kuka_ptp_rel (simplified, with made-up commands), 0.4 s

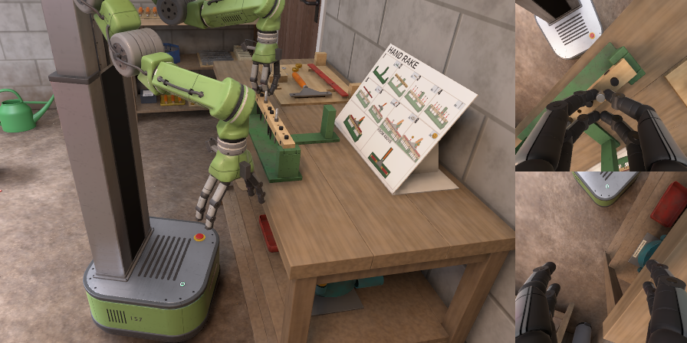R joints 35 -28 62 58 144 112 61, 368 -396 834, 0 0 -100, 67 74 0, 126, tips 18 -74 147, 18 74 147, -18 74 147, -18 -74 147. L joints -15 -42 74 72 48 -129 -54, 385 110 920, 1 -3 -100, 44 90 -2, 4, tips 19 10 147, 18 -11 147, -18 -8 146, -18 6 147. Torso joints 796. Base. Camera 495 -1123 1399, -8 84 -54, 99 12 4

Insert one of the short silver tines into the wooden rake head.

L: PTP_REL {A1 0.10, A2 0.14, A3 -0.20, A4 -0.08, A5 -0.14, A6 0.23, A7 -0.25}
L: GRIP(18.1)
L: SET_thumb({thumb_x 0.0, thumb_y 9.1, thumb_z -0.2})
L: SET_index({index_x 0.0, index_y -8.7, index_z 0.1})
L: SET_middle({middle_x 0.0, middle_y -8.4, middle_z 0.2})
L: SET_ring({ring_x 0.0, ring_y 9.9, ring_z 0.2})
